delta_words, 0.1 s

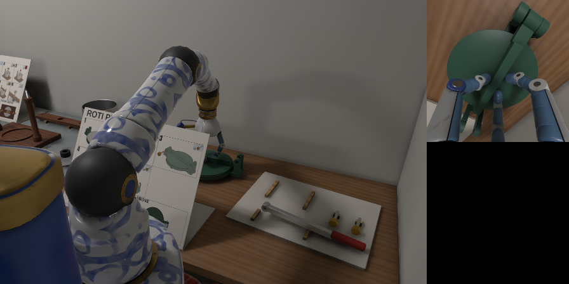R -15 586 1075, 0 100 2, 39 -2 92, 31, tips 0 -23 147, 20 12 146, -20 12 146. Base. Camera 640, 1 44 90, 100 -1 0

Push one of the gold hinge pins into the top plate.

R up 12 tipaway 0 close 1t500501500i500500500m500500500
